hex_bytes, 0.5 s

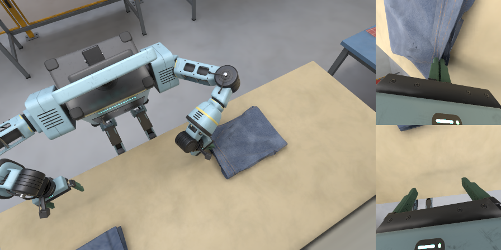R -497 884 215, 6 100 3, -86 6 -51, 110. L 83 1005 480, 56 78 27, -70 62 -35, 2. Base. Camera 1058, -3 86 51, 100 3 0

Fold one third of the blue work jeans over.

8008008008008008000007F782A82D800800800FC7800800800
